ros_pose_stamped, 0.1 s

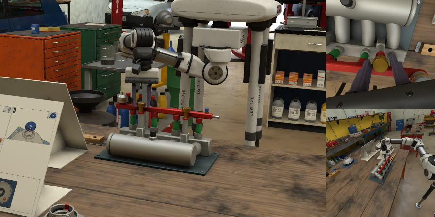R 706 -147 173, -1 0 -100, 34 -94 0, 36. Base. Camera 2263 427 575, -92 -29 -24, -31 95 4
pose: {position: {x: 0.7061, y: -0.1470, z: 0.1731}, orientation: {x: 0.985, y: 0.173, z: -0.004, w: 0.001}}
gripper: {position: 0.0357}
base: {forward: 0.0000, left: 0.0000, turn_left: 0.000}

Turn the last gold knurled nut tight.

pose: {position: {x: 0.7061, y: -0.1469, z: 0.1732}, orientation: {x: 0.985, y: 0.174, z: -0.004, w: 0.002}}
gripper: {position: 0.0000}
